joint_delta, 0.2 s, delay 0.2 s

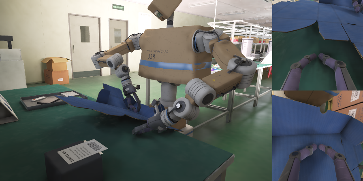R joints 66 20 -84 114 -67 -19 82, 267 -10 808, -6 46 -89, -1 89 46, 4, tips 0 -10 146, 0 11 147. L joints 56 48 -68 72 -49 28 104, 469 222 819, 20 -79 -58, -96 -5 -26, 4, tips 0 11 147, 0 -10 147. Torso joints 470. Base. Camera 950 749 1159, -65 -73 -23, -75 66 1

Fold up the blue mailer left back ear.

R500500500499500499499503t500496501i500500500 L479468516518521466521499t500501500i500500500 B500500500
